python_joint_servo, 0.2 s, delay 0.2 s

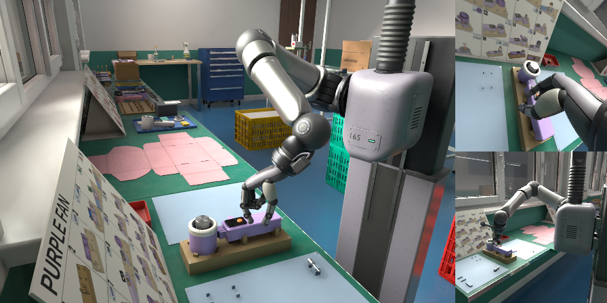R joints 120 15 56 108 84 79 -25, 487 -6 104, 17 20 -96, 47 -87 -10, 8, tips 13 24 104, 13 53 105, 5 36 62, -8 34 55. Torso joints 663. Base. Camera 878 379 448, -59 -73 -35, -78 63 1
arm.servo_j([2.094, 0.261, 0.983, 1.877, 1.459, 1.383, -0.432])
arm.gripper.move(0.008)
arm.move_thumb(0.013, 0.024, 0.104)
arm.move_index(0.013, 0.053, 0.105)
arm.move_middle(0.005, 0.036, 0.062)
arm.move_ring(-0.008, 0.034, 0.055)
torso.move(0.663)
base.move(0.000, 0.000, 0.000)

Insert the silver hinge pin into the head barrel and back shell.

arm.servo_j([2.105, 0.269, 0.958, 2.097, 1.194, 1.242, -0.367])
arm.gripper.move(0.010)
arm.move_thumb(0.012, 0.023, 0.104)
arm.move_index(0.013, 0.055, 0.105)
